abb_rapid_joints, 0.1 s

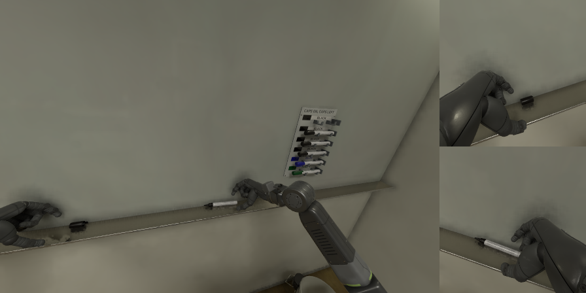R joints 52 43 -12 105 59 -66 33, 628 -245 852, 26 52 -82, 96 -3 29, 30, tips 15 16 124, 15 78 126, 6 44 74, -10 41 66, -21 39 60. L joints 126 71 -118 96 109 -19 19, 636 310 849, 25 -53 -81, -95 1 -30, 39, tips 15 -9 125, 15 -84 126, 6 -43 74, -10 -40 66, -21 -39 60. Torso joints 122. Base. Head -17 6. Camera 226 -26 1229, 89 -29 -35, -28 -96 8
T_ROB_R: MoveAbsJ [52.2,43.1,-12.4,105.1,58.8,-65.9,32.8], vmax, fine, tool0;
T_ROB_R: g_MoveTo 30.0;
T_ROB_R: Set_thumb [14.7,16.1,124.1];
T_ROB_R: Set_index [15.1,78.3,125.5];
T_ROB_R: Set_middle [6.4,43.9,73.8];
T_ROB_R: Set_ring [-9.8,40.6,65.6];
T_ROB_R: Set_little [-21.1,39.0,59.7];
T_ROB_L: MoveAbsJ [125.6,70.7,-117.9,96.3,109.4,-19.3,19.1], vmax, fine, tool0;
T_ROB_L: g_MoveTo 39.3;
T_ROB_L: Set_thumb [14.7,-9.1,124.5];
T_ROB_L: Set_index [15.0,-83.5,125.8];
T_ROB_L: Set_middle [5.8,-43.3,74.2];
T_ROB_L: Set_ring [-10.1,-39.9,66.0];
T_ROB_L: Set_little [-21.1,-38.9,59.7];
Set_torso [121.8];
Set_base [0.0,0.0,0.0];
Set_head [-17.2,5.8];

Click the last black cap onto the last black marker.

T_ROB_R: MoveAbsJ [53.0,40.1,-15.6,106.7,52.6,-67.5,38.4], vmax, fine, tool0;
T_ROB_R: g_MoveTo 39.1;
T_ROB_R: Set_thumb [14.7,9.6,124.0];
T_ROB_R: Set_index [15.2,84.4,125.5];
T_ROB_R: Set_middle [6.3,44.0,73.1];
T_ROB_R: Set_ring [-9.9,40.8,64.9];
T_ROB_R: Set_little [-21.3,39.5,59.3];
T_ROB_L: MoveAbsJ [127.5,66.2,-122.2,97.7,100.7,-18.2,32.2], vmax, fine, tool0;
T_ROB_L: g_MoveTo 38.8;
T_ROB_L: Set_thumb [14.9,-9.7,124.4];
T_ROB_L: Set_index [15.0,-83.7,125.8];
T_ROB_L: Set_little [-20.8,-38.8,59.7];
Set_base [0.0,0.2,0.0];
